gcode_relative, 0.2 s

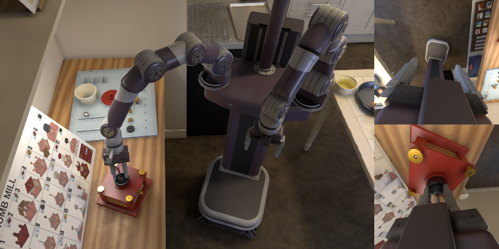R 496 -449 140, 31 16 -94, -47 88 0, 34. L 346 56 336, 0 0 -100, 0 -100 0, 94. Base. Camera 1048 -1 1292, -60 -18 -78, -30 95 0

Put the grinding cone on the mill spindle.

T1 G91 G1 X-4.6 Y-2.3 Z12.9
